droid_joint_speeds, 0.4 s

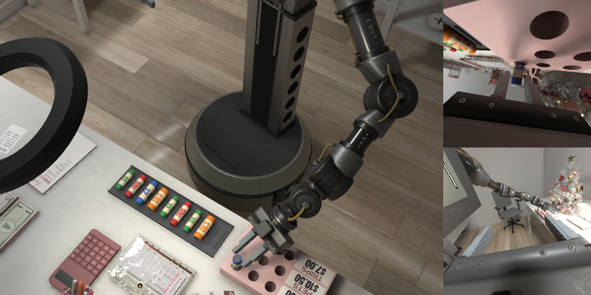R joints 26 49 -36 142 -39 8 -117, 315 -61 367, -3 99 -10, 100 4 5, 110. L joints 22 56 -39 72 -16 0 58, 623 519 78, 80 -19 -56, 24 97 1, 31. Torso joints 800. Camera 993 811 1209, -41 -40 -82, -70 71 0

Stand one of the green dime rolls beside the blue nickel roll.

[0.00, 0.00, 0.00, -0.01, 0.00, 0.00, 0.00, 0.00, 0.01, 0.30, -0.18, 0.78, -0.01, -0.67, -0.69, 0.77, 0.000]
